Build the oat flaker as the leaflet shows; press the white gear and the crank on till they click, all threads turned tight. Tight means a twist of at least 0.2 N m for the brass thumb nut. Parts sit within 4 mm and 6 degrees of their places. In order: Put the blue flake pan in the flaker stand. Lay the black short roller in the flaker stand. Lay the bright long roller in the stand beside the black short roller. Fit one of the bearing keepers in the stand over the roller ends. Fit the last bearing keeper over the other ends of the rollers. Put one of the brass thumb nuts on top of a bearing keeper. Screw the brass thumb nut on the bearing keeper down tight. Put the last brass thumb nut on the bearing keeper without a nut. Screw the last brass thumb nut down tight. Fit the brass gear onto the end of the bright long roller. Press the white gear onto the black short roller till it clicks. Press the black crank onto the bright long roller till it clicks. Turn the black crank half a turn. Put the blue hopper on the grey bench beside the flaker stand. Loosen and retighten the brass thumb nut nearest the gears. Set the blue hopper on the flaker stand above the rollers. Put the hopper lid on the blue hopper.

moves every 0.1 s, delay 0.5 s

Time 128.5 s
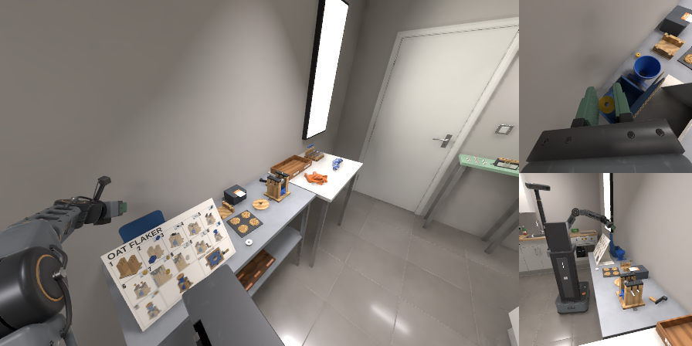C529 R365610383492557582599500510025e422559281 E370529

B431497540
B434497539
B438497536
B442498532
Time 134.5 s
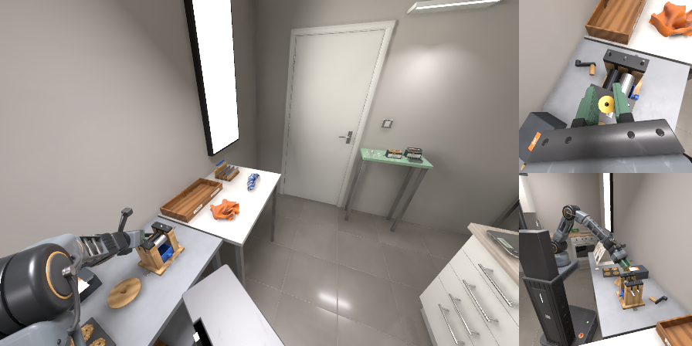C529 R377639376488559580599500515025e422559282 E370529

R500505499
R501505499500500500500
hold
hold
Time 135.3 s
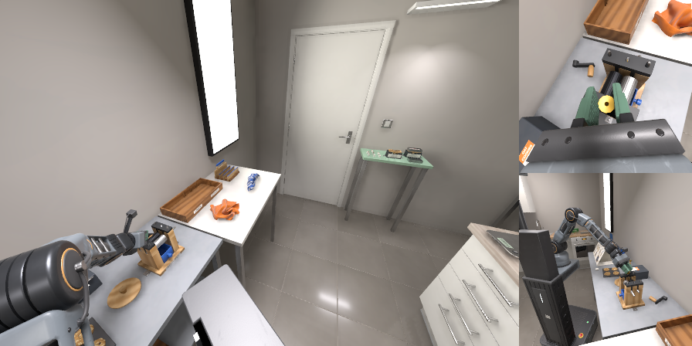C529 R377644379488559580599500516025e420563285 E370529

R502502499500518500500
R502502499500517500500
R502502499500517500500
R502502499500518500500
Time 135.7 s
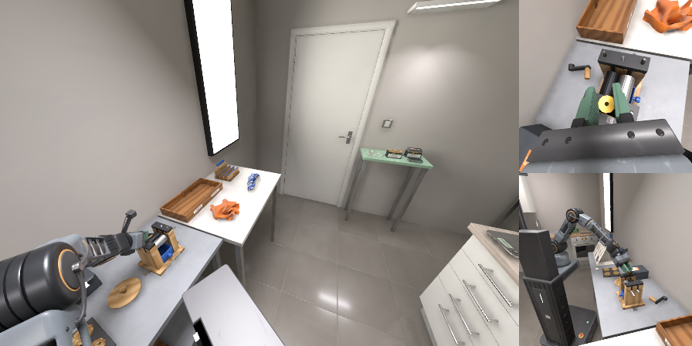C529 R377644379501559581600500499024e418564286 E370529

R502502499500518500500
R502502499500517499500
R502502499500517499500
R502502499500518500500
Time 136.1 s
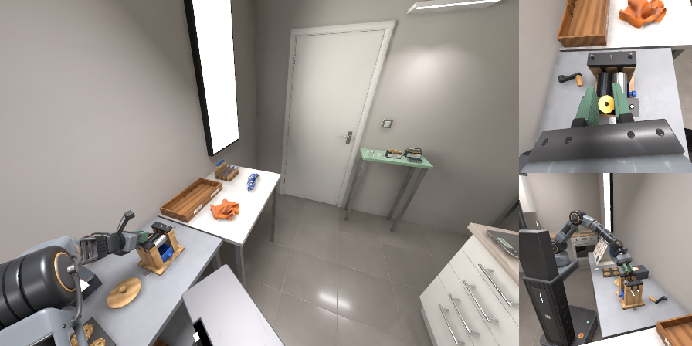C529 R378644379521559578597500474024e413568287 E370529

R502502498500518500500
R502502498500516500500
R501502499500510500500
hold
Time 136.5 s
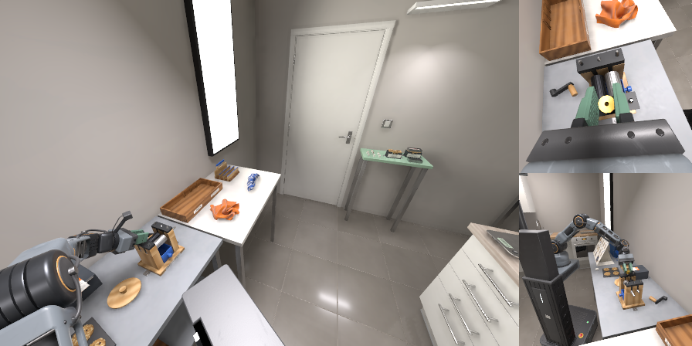C529 R379644379541559570587499450024e408574289 E370529

hold
R500502499500500500512
hold
hold
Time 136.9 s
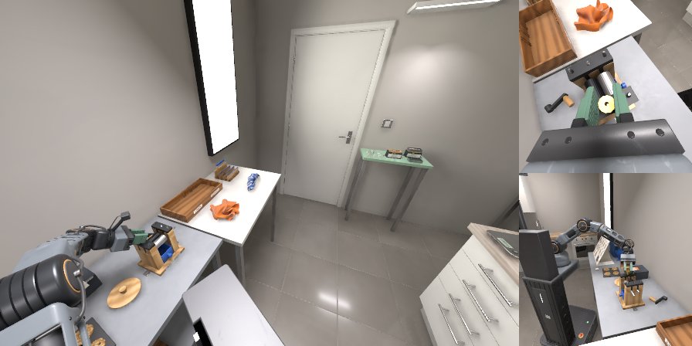C529 R379644378555559560574500433024e405581292 E370529

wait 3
R500500500499500500500
R500501500494500505500
R500502500490501509500
R500501499488501512500
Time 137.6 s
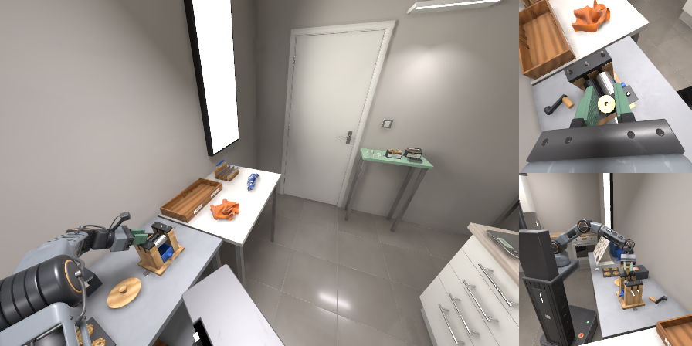C529 R380644378555559559574499432036e404581292 E370529

R498502498487500512500
R498502499486500512500
R499502499487500512500
R499502499487500512500
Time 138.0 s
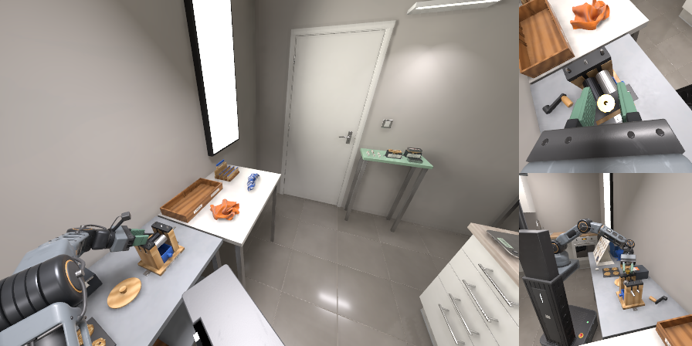C529 R380645378553562557574499433036e405581292 E370529

R498501498487500512500
R498502498487500512500
R499502498487500512500
R499501498487500512500
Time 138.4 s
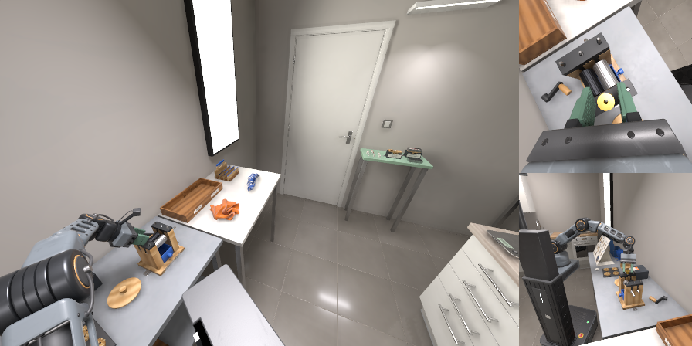C529 R379646378539582541574499432036e410579295 E370529

R498501498487500512500
R499500499487500512500
R499500499489500511500
R499500499492500508500
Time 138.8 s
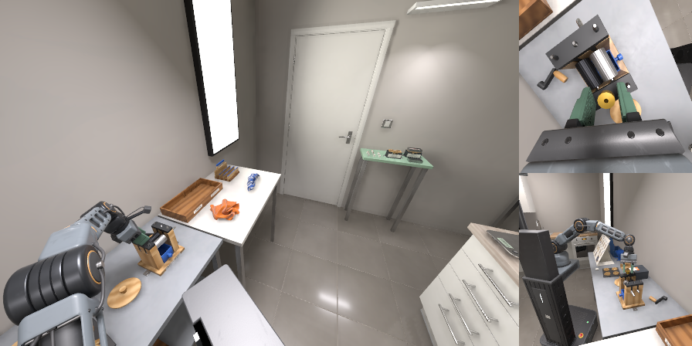C529 R378647377523594525574499433036e413580298 E370529

R499500499495500504500
hold
hold
hold
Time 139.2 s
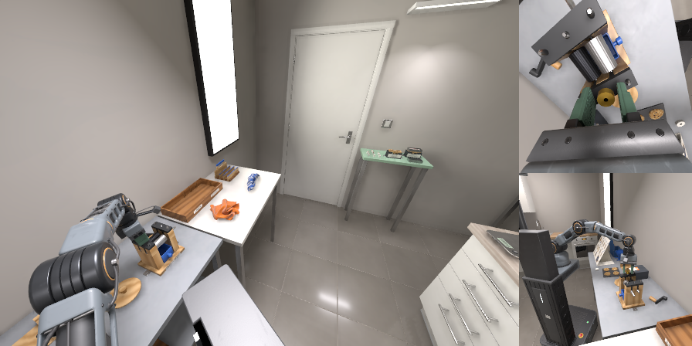C529 R377647376508599508574499433036e416582301 E370529

R500500499500500500497
hold
R500500500500498500500
R500500500500487500500
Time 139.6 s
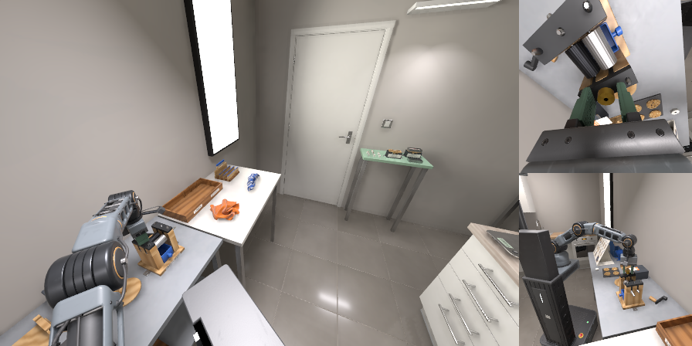C529 R377647376500600500574500433036e417584303 E370529

R500500500500477500500
R500500500500482500500
R500500500500493500500
hold
hold
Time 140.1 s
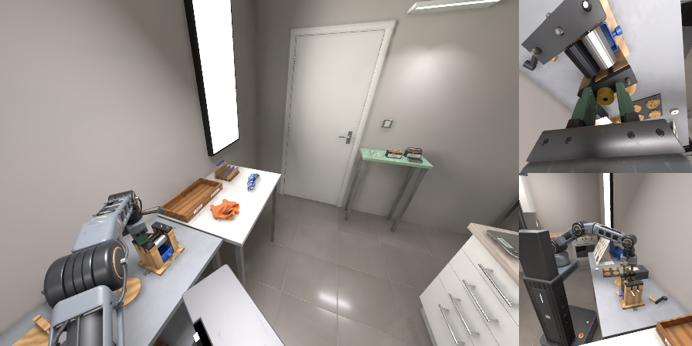C529 R377647376500600500576500435033e417584303 E370529

R500500500500500500486
hold
hold
hold
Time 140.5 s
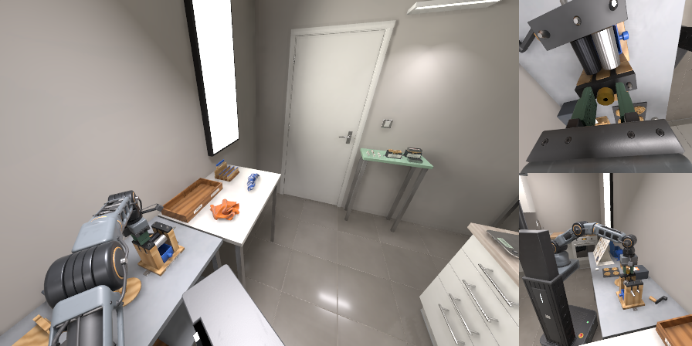C529 R377647376500600500588500453033e417584303 E370529

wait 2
R500500499500513500500
R500500499500535500494
R500500499500551500500
R500500499500557500500
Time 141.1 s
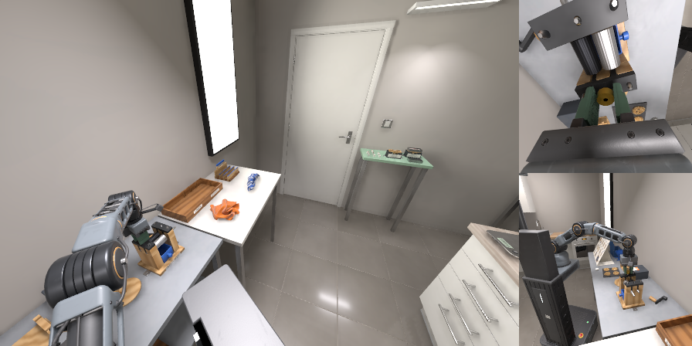C529 R377647376500600500588500453025e417584303 E370529

R500500499500558500500
R500500499500558500500
R500500500500557500500
R500500500501557500500
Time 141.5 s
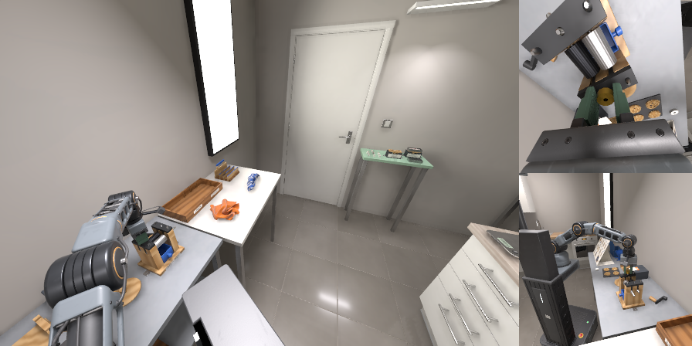C529 R377647376500600500560500420025e417584303 E370529

R500500500501557500500
R500500500500558500500
R500500500500558500500
R500500500500557500500
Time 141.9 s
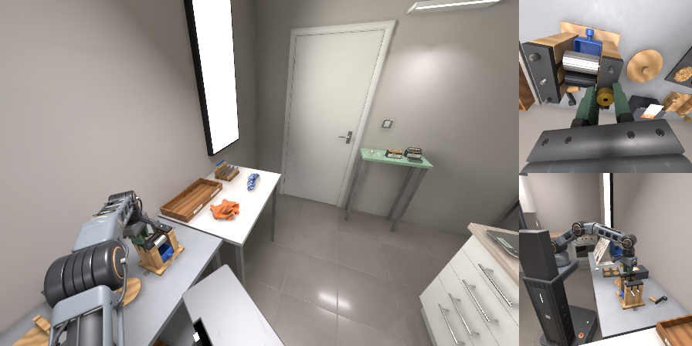C529 R377647376500600499479499402025e417584303 E370529

R500500501500557500500
R501500501500557500500
R501500501500557500500
R501500501500558500500
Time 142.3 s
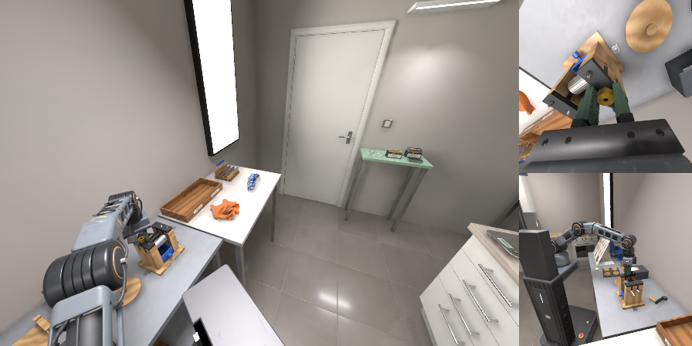C529 R377647376500600500419500442025e417583303 E370529

R501500501500558499500
R501500500500557499500
R502500500501557500500
R502500500501557500500
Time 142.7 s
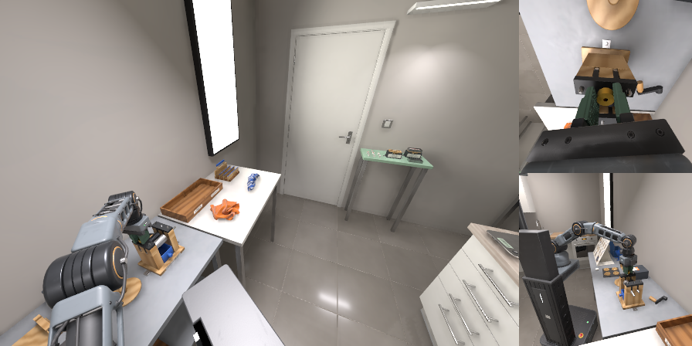C529 R377647376499600500402499522025e417583303 E370529

R502500500500557499500
R502500500500558499500
R502500500500558500500
R502500500500557500500
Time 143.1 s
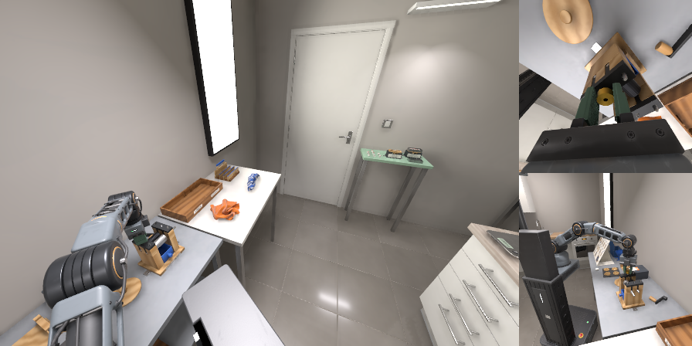C529 R377647376500600500462500592025e417583302 E370529

R502500499500544500500
R502500499500523499500
hold
hold
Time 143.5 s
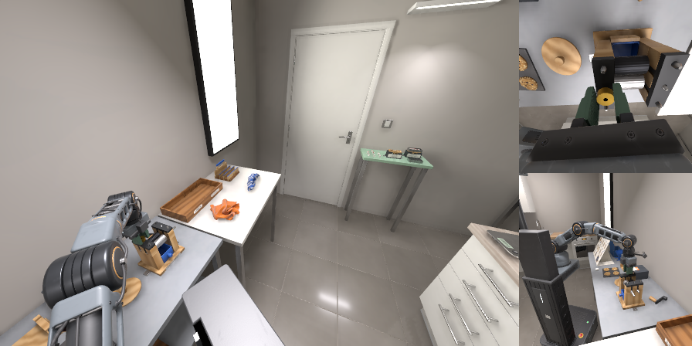C529 R377647376500600500544500590025e417583303 E370529

hold
R501500500500499500510
R501500500500499500509
hold
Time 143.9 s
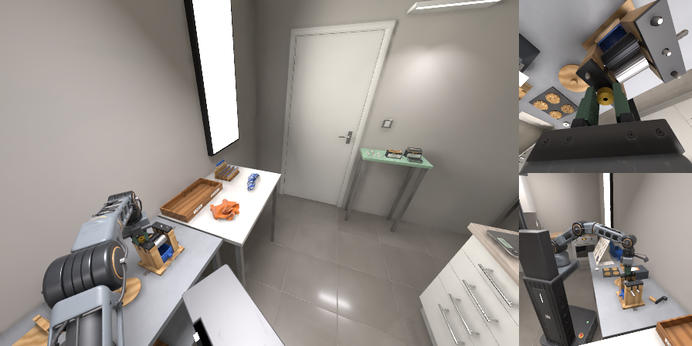C529 R377647376500600500576500565025e417583303 E370529

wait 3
R500500500500487500500
R500500500500465500500
R501500500500449500500
R501500500500444500500
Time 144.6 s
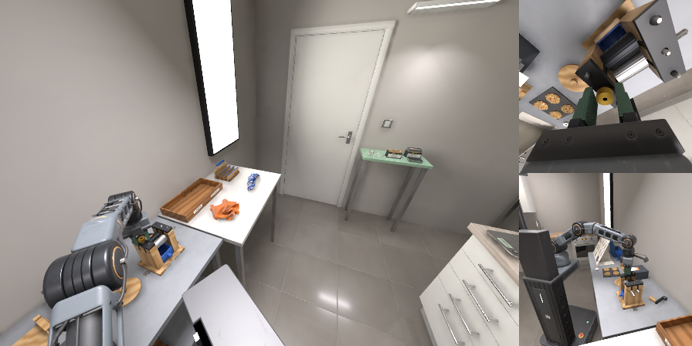C529 R377647376500600500576500565034e417583303 E370529

R500499500500443500500
R500499499500442500500
R500500499500442500500
R500500500500442500500
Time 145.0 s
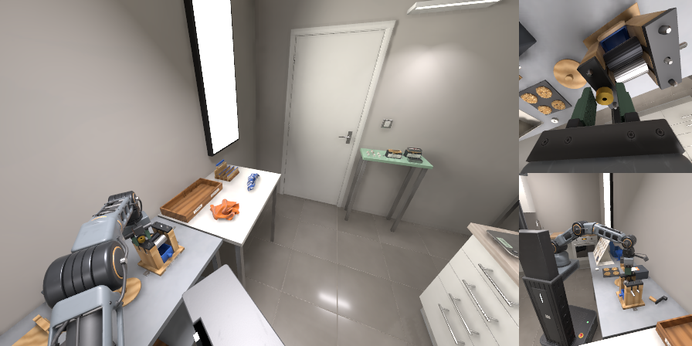C529 R377647376500600500550500587034e417583303 E370529

R500500500500443500500
R500500500499443500500
R500500500500443500500
R500500500500443500500
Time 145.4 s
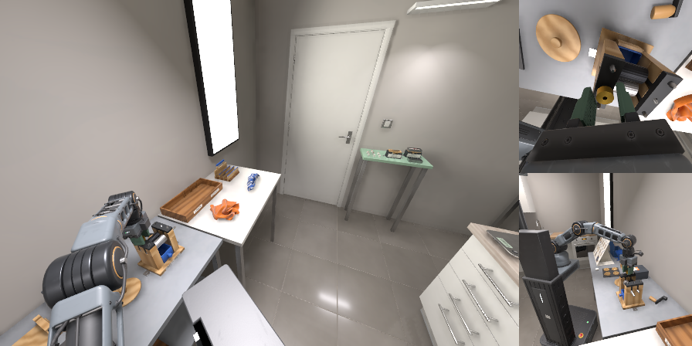C529 R377647376500600501479499598034e417583302 E370529

R500499500500443500500
R500499500500443500500
R500500500500442500500
R500500500500442500500
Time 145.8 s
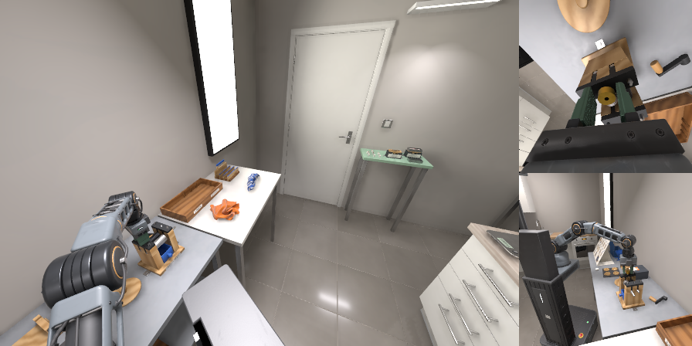C529 R377647376499600500408499539034e417583303 E370529

R500500500500443500500
R500500500500443500500
R500500500500443500500
R500500500500443500500
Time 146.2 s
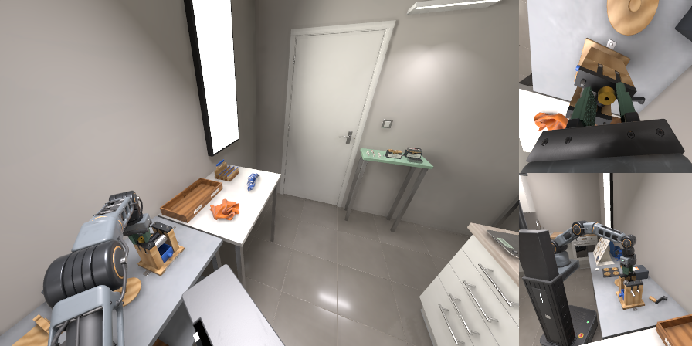C529 R377647376499600500406499467034e418583303 E370529

R500500500500443500500
R500500499500443500500
R500500499500442500500
R500499500500442500500
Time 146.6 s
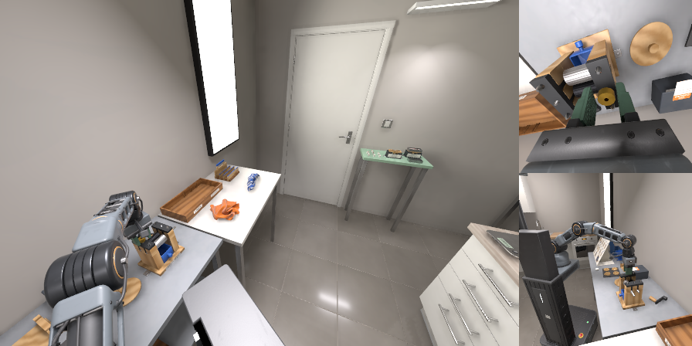C529 R377647376499600499473499404034e417583303 E370529

R500499500500456500500
R500500500500478500500
hold
hold
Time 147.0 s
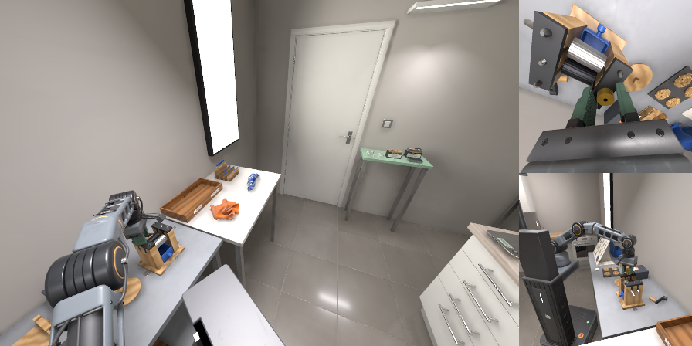C529 R377647376500600499544499410034e417584303 E370529

R500500500500501500485
hold
hold
hold
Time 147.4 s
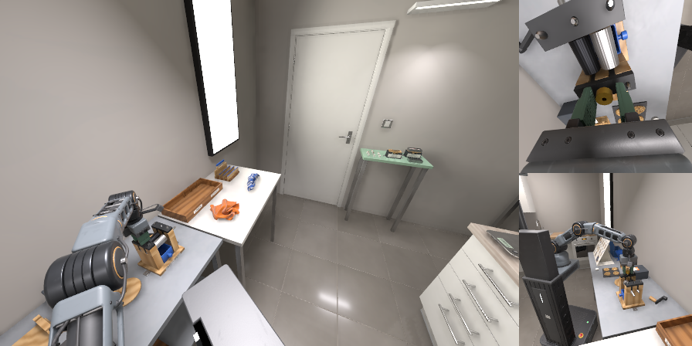C529 R377647376500600499588499453034e417584303 E370529

hold
hold
R502500499500504500500
R501500499500523500500
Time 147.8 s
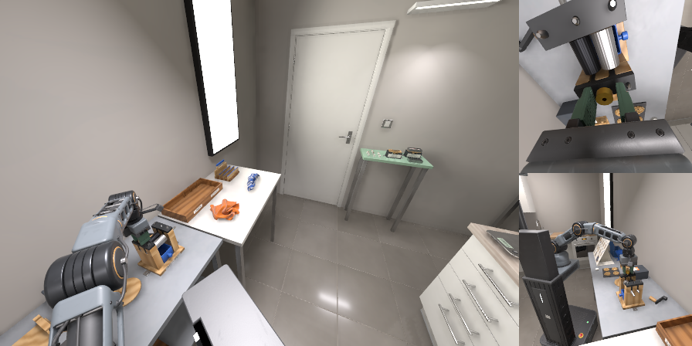C529 R377647376500600499588499453034e417584303 E370529

R501500499500544500500
R501500499500556500500
R501500499500558500500
R500500500500558500500
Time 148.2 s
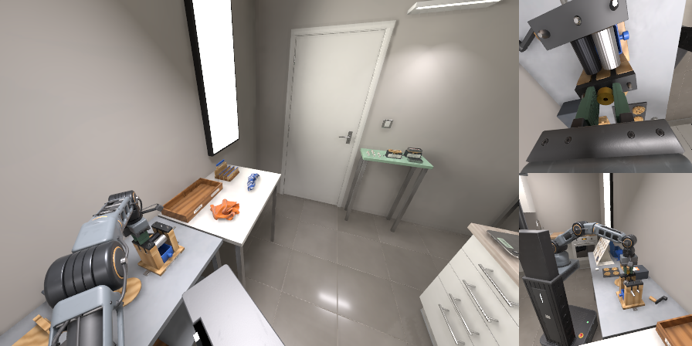C529 R377647376500600500588500453025e417584303 E370529

R500500500500558500500
R500500500500558500500
R500500500500557500500
R500501500500557500500
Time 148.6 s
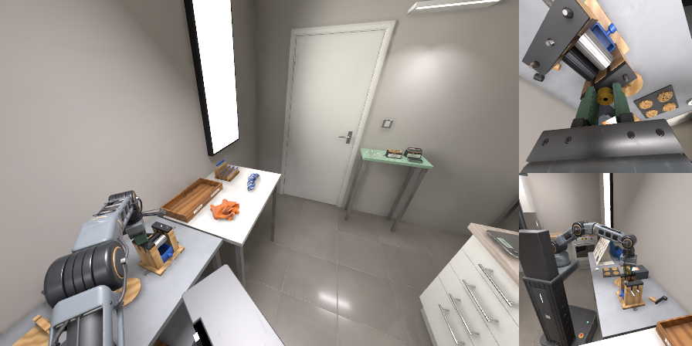C529 R377647376500600500542500409025e417583303 E370529

R500501501500557500500
R500501501500557499500
R500501501500558499500
R500501501500558500500
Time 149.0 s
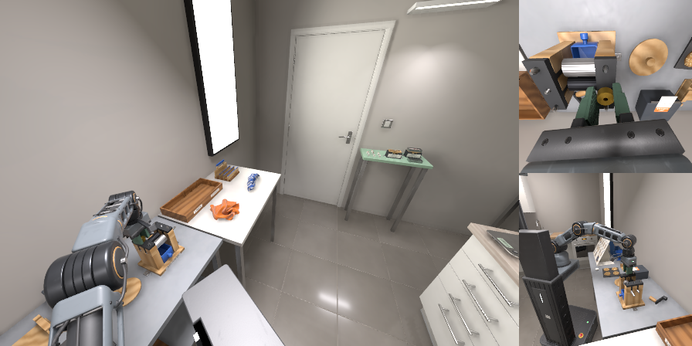C529 R377647376499600500459499409025e417583303 E370529

R501501501501557500500
R501501501501557500500
R501501501500558500500
R501501501500558500500
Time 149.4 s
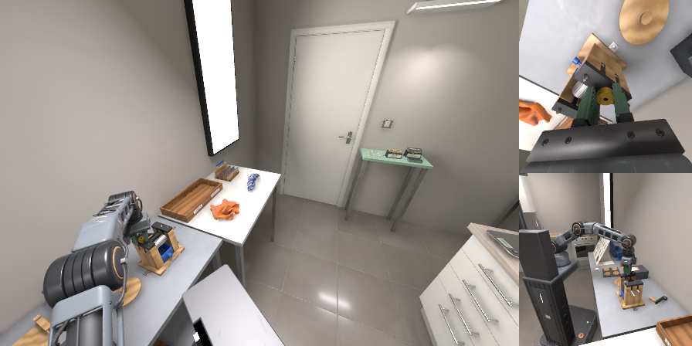C529 R377647376500600500405500470025e417584303 E370529

R501501501500557500500
R501501501500557500500
R502501500500557499500
R502501500500558499500
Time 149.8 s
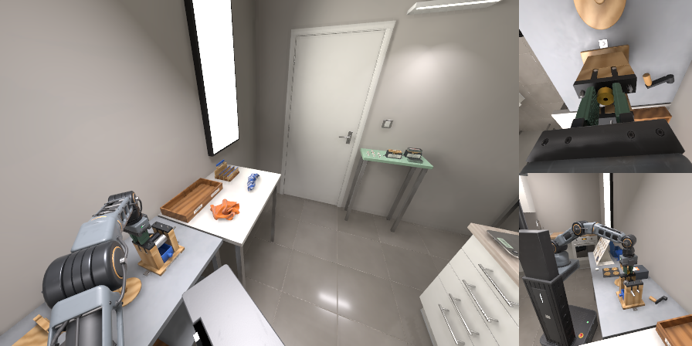C529 R377647376500600500414500552025e417583303 E370529

R502501500500557500500
R502501500500557500500
R502501500500554499500
R502501500500534499500
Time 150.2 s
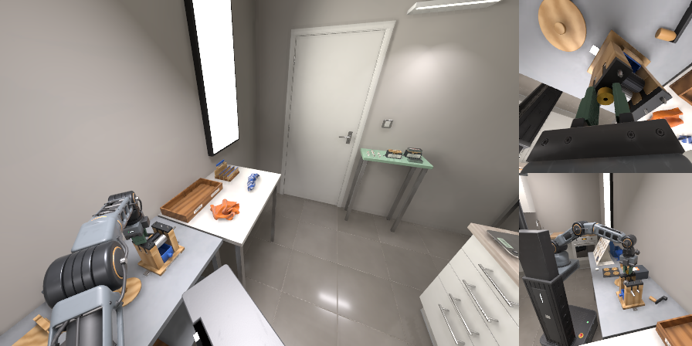C529 R377647376500600500482500598025e417583303 E370529

R502501500500512499500
hold
hold
R502501499500500500510
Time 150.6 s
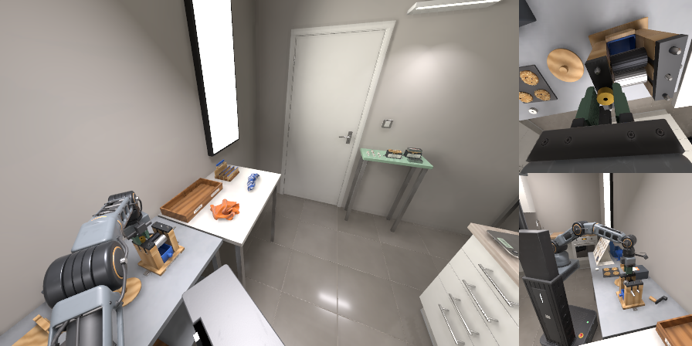C529 R377647376500600500562500579025e417584303 E370529

hold
hold
hold
hold
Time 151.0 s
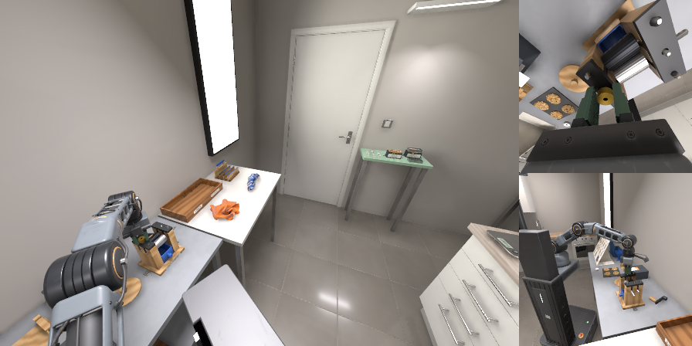C529 R377647376500600500576500565025e417584303 E370529

R500500500
R499500500500496499500
R500500500500476499500
R500500500500455500500
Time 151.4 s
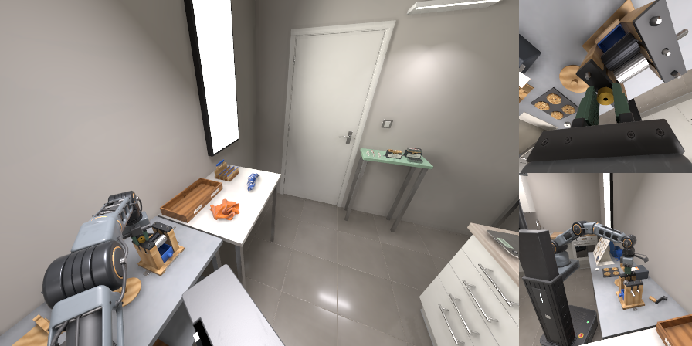C529 R377647376500600500577500564033e417583303 E370529

R501500500500445500500
R501500500500443500500
R501500499499443500500
R500500499499443500500
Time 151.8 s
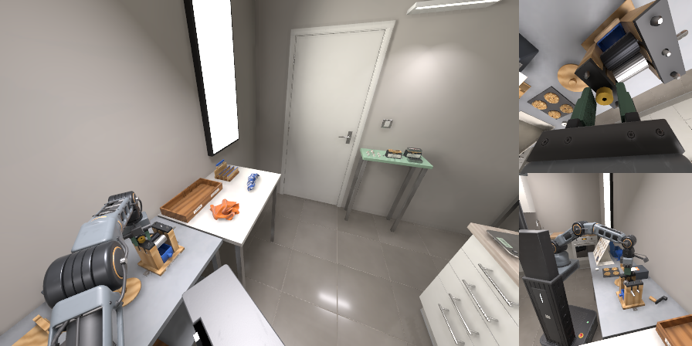C529 R377647376501600500566499575035e417584303 E370529

R500500500500443500500
R500500500500443500500
R500500500500443500500
R500500500500444500500
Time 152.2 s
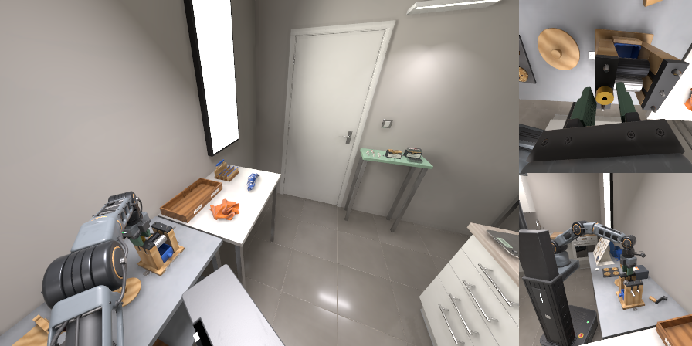C529 R378647376500600500490500600035e417583303 E370529

R500500500500443500500
R500499500499442500500
R500499500499443500500
R500500500500444500500
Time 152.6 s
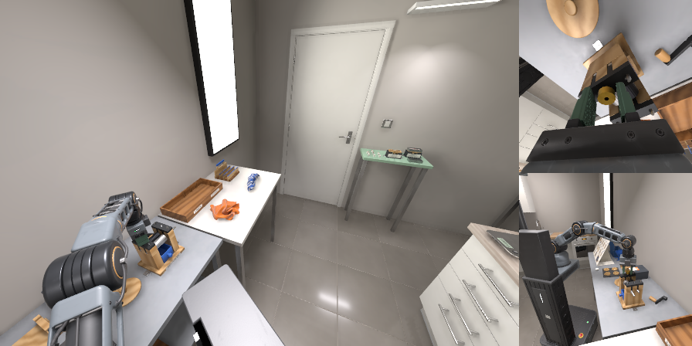C529 R378647376500600500419500558035e417583303 E370529

R500500499500443500500
R500500499500442500500
R500500500500443500500
R500500500500443500500
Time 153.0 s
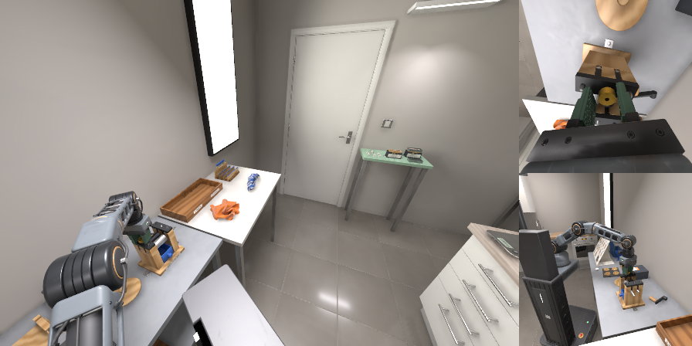C529 R378647376500600500403500478035e417583303 E370529

R500500500500443500500
R500500500500443500500
R500500500500443500500
R500500500500443500500
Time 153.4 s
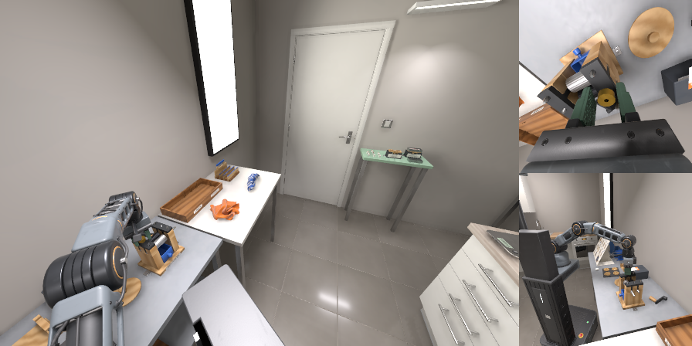C529 R378647376500600500452500412035e417583303 E370529

R500500500500443500500
R500500500500447500500
R500500500500466500500
R500500500500487500500
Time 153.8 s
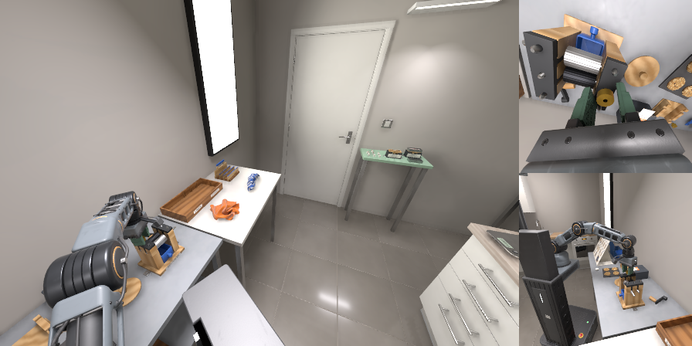C529 R378647376500600500534500406035e417583303 E370529

hold
hold
R500500500500501500484
hold
